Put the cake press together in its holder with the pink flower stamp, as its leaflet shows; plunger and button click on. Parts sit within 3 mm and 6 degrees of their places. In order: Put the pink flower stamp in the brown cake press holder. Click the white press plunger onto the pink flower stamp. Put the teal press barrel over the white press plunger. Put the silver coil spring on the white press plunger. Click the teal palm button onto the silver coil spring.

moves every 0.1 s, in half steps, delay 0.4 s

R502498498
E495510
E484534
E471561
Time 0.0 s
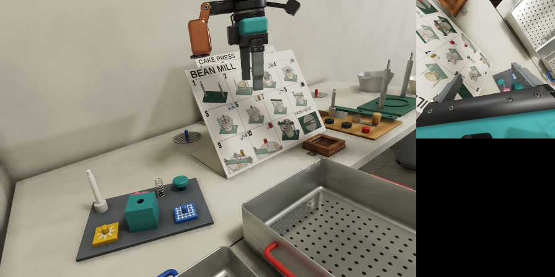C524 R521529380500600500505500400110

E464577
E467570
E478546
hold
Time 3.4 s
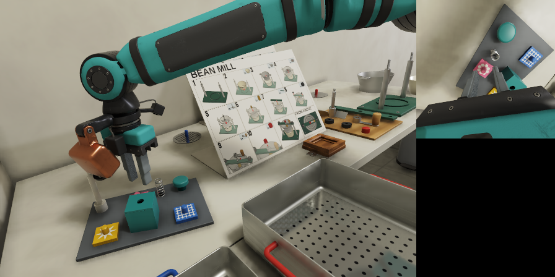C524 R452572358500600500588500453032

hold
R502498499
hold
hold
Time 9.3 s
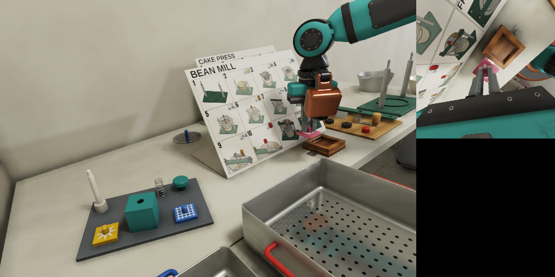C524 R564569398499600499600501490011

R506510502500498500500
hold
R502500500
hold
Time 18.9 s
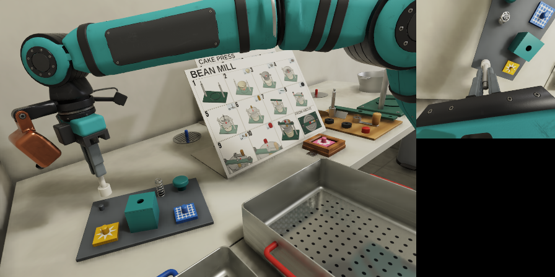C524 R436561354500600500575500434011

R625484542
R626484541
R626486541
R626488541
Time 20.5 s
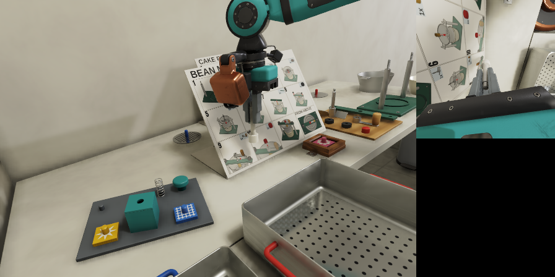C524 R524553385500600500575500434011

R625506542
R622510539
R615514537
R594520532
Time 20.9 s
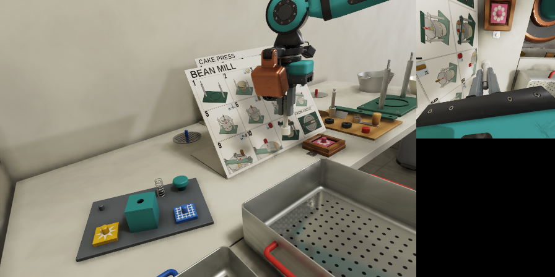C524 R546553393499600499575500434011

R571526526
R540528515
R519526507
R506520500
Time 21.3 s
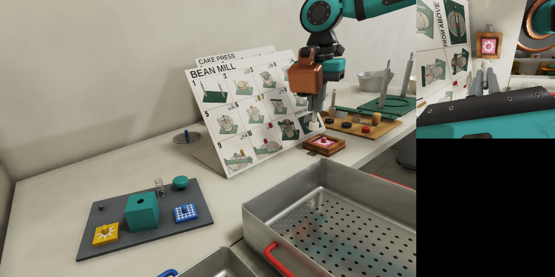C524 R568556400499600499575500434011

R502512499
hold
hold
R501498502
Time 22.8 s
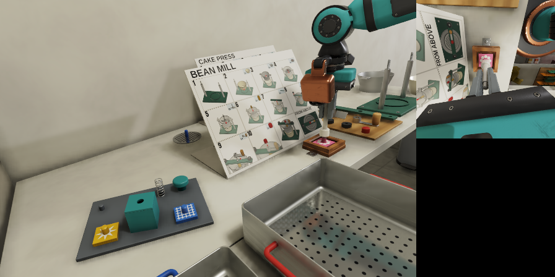C524 R575563402500600500575500434011

R502514499
R502512499
R502512499
R502514499
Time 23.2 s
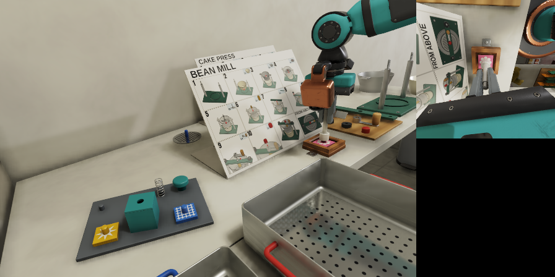C524 R575566402500600500575500434011

R502518499
R500522500
hold
hold
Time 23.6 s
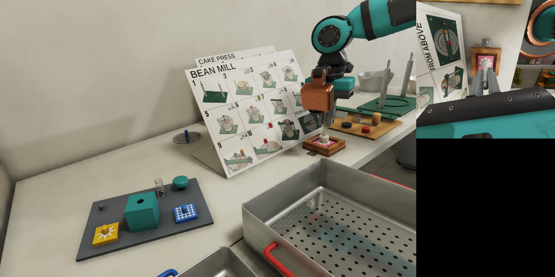C524 R575568402500600500575500434011

R502514499
R502508499
R502504499
R502500499
R502498499
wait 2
R503498500500500500511
hold
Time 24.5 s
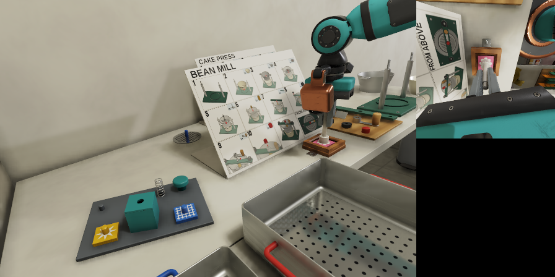C524 R575568402500600500575500434011

hold
R502498499
hold
hold
R502488499
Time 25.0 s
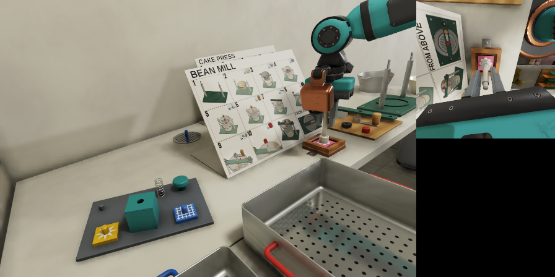C524 R575568402501600500575500434022

R502474499
R503452500
R502436499
R499430498
R492438494500502500500
R469458482500504500500
R442476468500508500500
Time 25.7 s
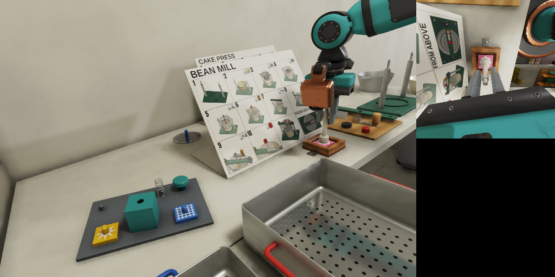C524 R575564402500600500575500434022

R415492453499510501500
R400500445499514501540
R391506441499516501540
R388510439500518500540
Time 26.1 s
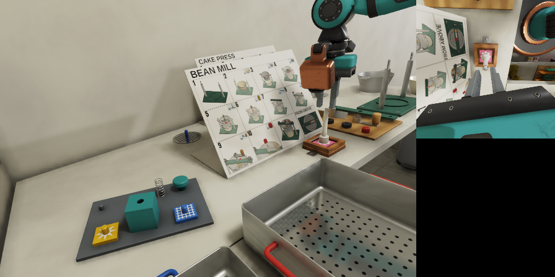C524 R573553401500600500574500433022

R388510438499520501527
R389510438500522503500
R388510437500522503500
R389512438499524502500
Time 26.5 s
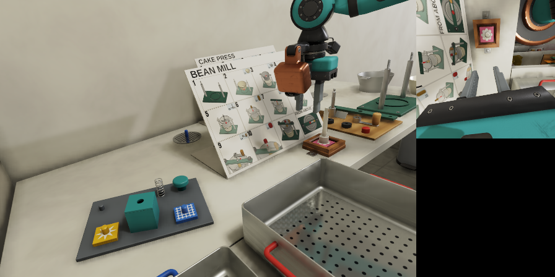C524 R556553392501600500569500428045

R390514437499524502500
R390514438499524502500
R389514436499524502500
R388514438499526502500
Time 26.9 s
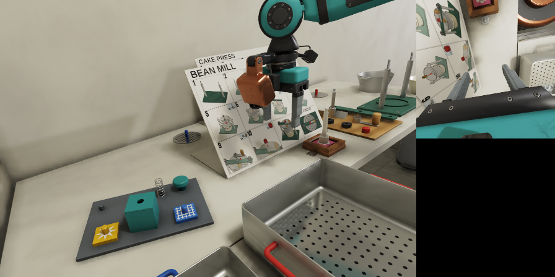C524 R535555381500600501559500419072

R388516437499526502500
R389516439499524502500
R389516438499522502500
R388514439499522502500
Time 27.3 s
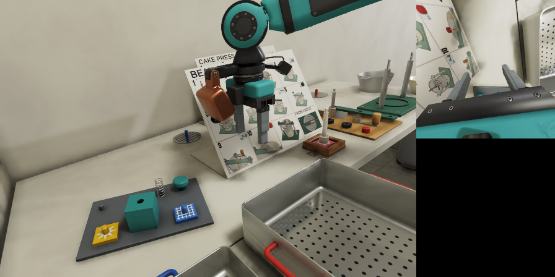C524 R515558370501600500546500411072

R390514439499522502500
R391516440499520502500
R394516441499518502500
R398516444500516502500
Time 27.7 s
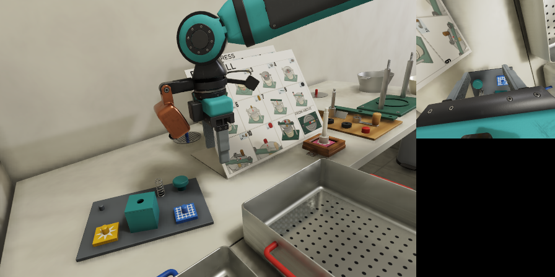C524 R495561359501600500532500405072

R412514450500512502500
R428510459500508500500
R450506470500506500500
R466504481
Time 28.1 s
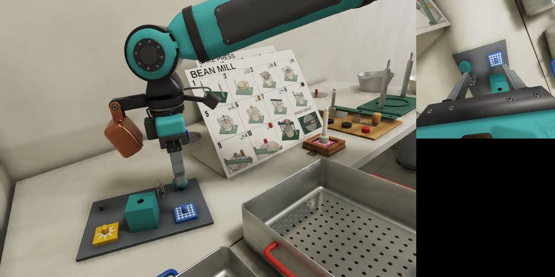C524 R477564350500600500521500402072

R481502489
R491498495
hold
hold
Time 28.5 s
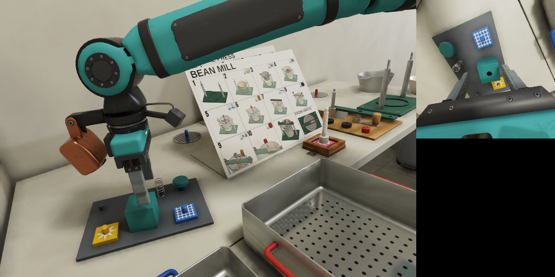C524 R461566341501600501513500401072

hold
hold
hold
R502508500
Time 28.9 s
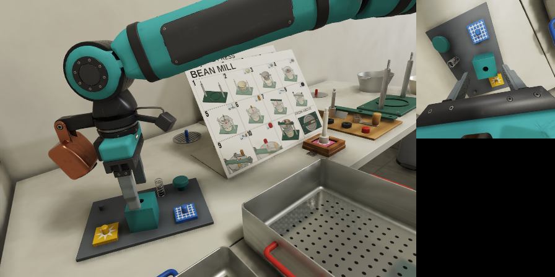C524 R458567339500600500513500401072

R502518500
R500530500500502500500
R500534500
R502530500
R502522500
R502512500
R502506500
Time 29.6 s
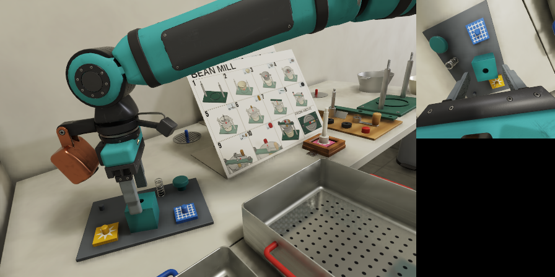C524 R458570339500600500512500401072

R502502500
hold
R502498498500500502460
R502498498500500502460
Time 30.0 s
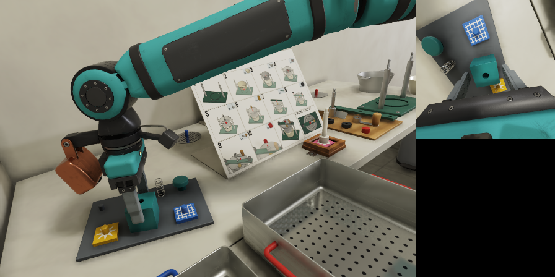C524 R458575339500600500512500401072

R502496498500500500460
R500498500500500500460
R500498500500500500490
R502498500500500500490
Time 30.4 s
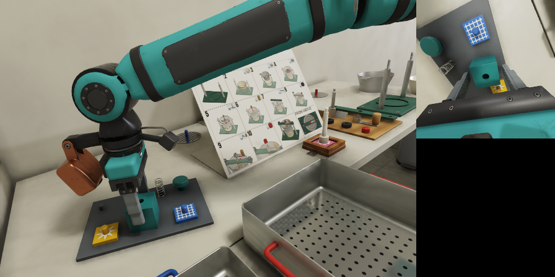C524 R458576339500600500512500401071

R502498500500500500490
hold
hold
hold
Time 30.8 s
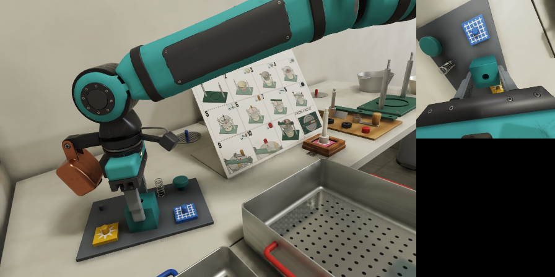C524 R458576339500600500512500401052

hold
R504484500
R510470503
R530456516500498500500
R555450529500494500500
R581446542500492500500
R598446551500490500500
R609450557500490500500
R612456559500488500500
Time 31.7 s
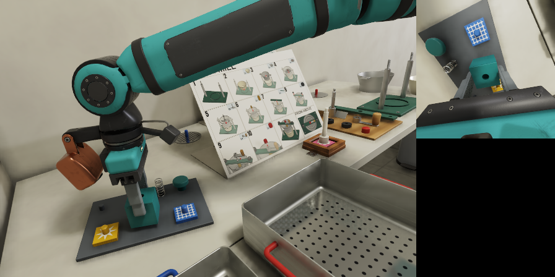C524 R459572340500600500512500401052

R613460559500488500500
R615462560500486498500
R616462560500486498500
R615464561500486498500
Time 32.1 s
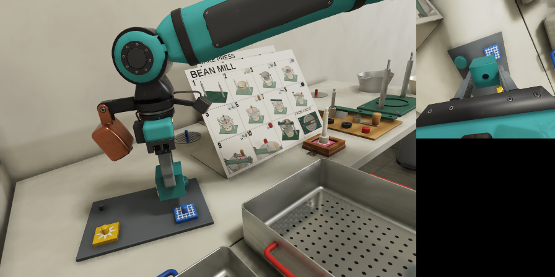C524 R475563349500600500518500402052

R614464560500484500500
R616466561502484501500
R617468562503484499500
R616470562503484499500
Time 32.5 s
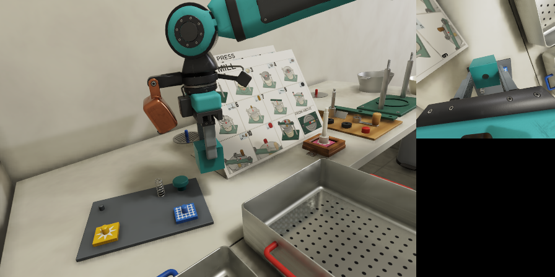C524 R496556360500600500526500403052

R616472561501484498500
R616472560500484500500
R617474562501486498500
R617474561501486498500
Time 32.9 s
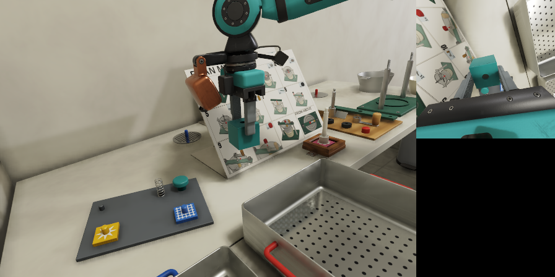C524 R516551371499600500535500406052

R618478563501486498500
R619478562501488498500
R617482562501488498500
R614488559503490499500
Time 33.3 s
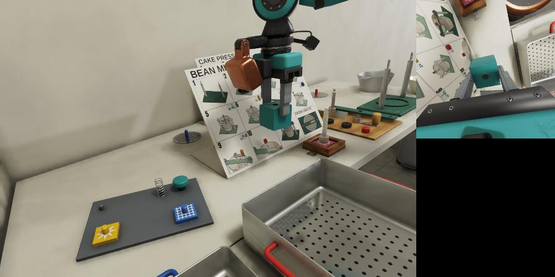C524 R537546382499600500544500410052

R601496554503492499500
R586506544501494498500
R556528531501496498500
R531548518
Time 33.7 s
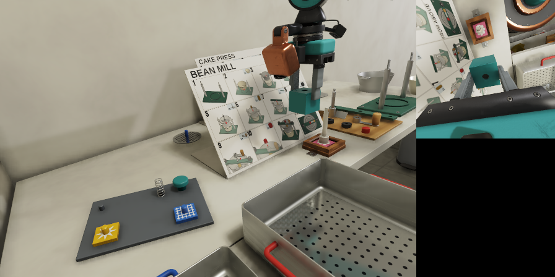C524 R558543393500600499551500414052

R512566508
R506570502
R503558499
R503542499
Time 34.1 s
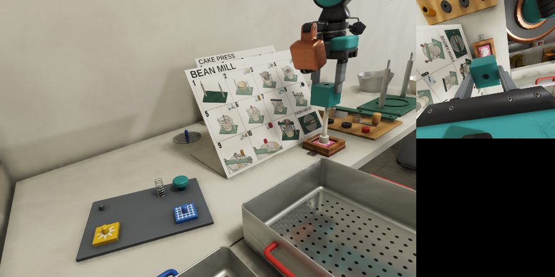C524 R573544401500600500555500417052

R500524500
R500512500
R501504498
R503500499
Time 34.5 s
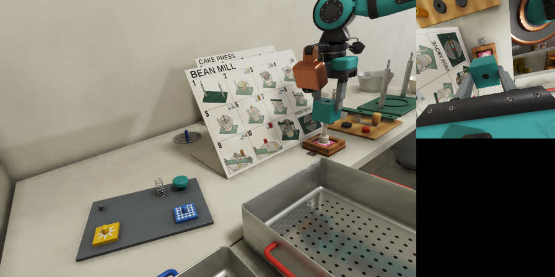C524 R575555402500600500555500417052

hold
hold
hold
hold
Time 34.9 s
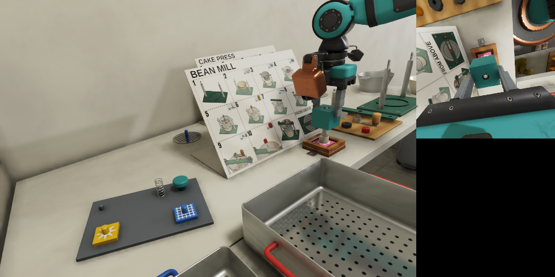C524 R575560402500600500555500417052

R503500499
R503504499
R503508499
R502510501
R502510501
R503510499
